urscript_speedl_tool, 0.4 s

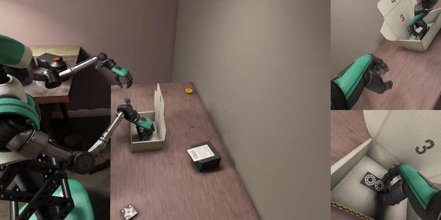R -58 926 939, 0 100 2, 98 0 19, 32, tips 14 17 124, 23 65 126, 6 65 125, -10 43 56, -22 42 51. L -208 814 1235, 21 98 -7, -93 22 29, 29, tips 15 -24 124, 21 -69 126, 4 -69 125, -12 -70 122, -27 -72 109. Base. Camera 1805, 4 63 78, 100 -6 0

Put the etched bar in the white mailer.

speedl(in_tool([-0.001, 0.000, 0.003, 0.00, 0.00, 0.00]), a=5) # right
rq_move(153) # right
set_thumb([-0.007, -0.071, 0.016]) # right
set_index([0.006, 0.045, 0.012]) # right
set_middle([0.003, 0.035, 0.011]) # right
set_ring([0.000, 0.000, 0.000]) # right
set_little([0.000, 0.000, 0.000]) # right
speedl(in_tool([0.000, 0.000, 0.000, 0.00, 0.00, 0.00]), a=5) # left
rq_move(176) # left
set_thumb([0.000, 0.000, 0.000]) # left
set_index([0.000, 0.000, 0.000]) # left
set_middle([0.000, 0.000, 0.000]) # left
set_ring([0.000, 0.000, 0.000]) # left
set_little([0.000, 0.000, 0.000]) # left
set_base([0.000, 0.000, 0.000])
